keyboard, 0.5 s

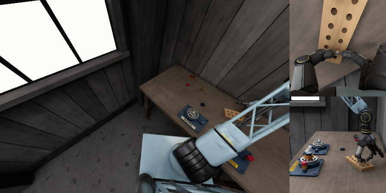R 893 792 369, 0 100 0, 11 0 99, 19, tips 0 -23 157, 30 124 158, 0 20 160, -30 125 157. Base. Camera 1689, 0 81 58, 100 0 0

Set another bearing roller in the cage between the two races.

> x11 thumb 0 5 0 middle 0 -7 0
